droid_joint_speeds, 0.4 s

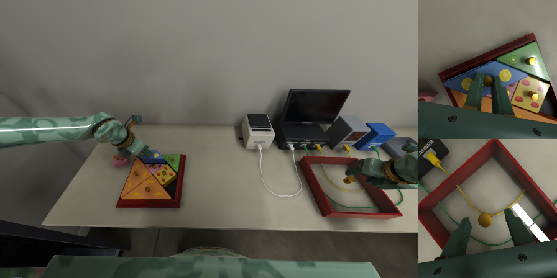R joints 104 99 -121 114 -138 65 36, 366 -538 961, 35 -18 -92, -47 -88 -1, 54. L joints 100 59 -121 110 -119 53 8, 469 267 949, 27 -20 -94, -57 -82 1, 15. Torso joints 392. Base. Head 1 49. Camera 126 1 1427, 66 1 -75, 2 -100 0

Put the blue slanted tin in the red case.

[0.00, -0.01, -0.01, -0.01, 0.00, -0.01, 0.01, 0.51, -0.18, -0.07, 0.00, -0.12, -0.09, -0.15, 0.09, 1.00, 0.003, 0.000, 0.000, 0.000, 0.00, 0.00]
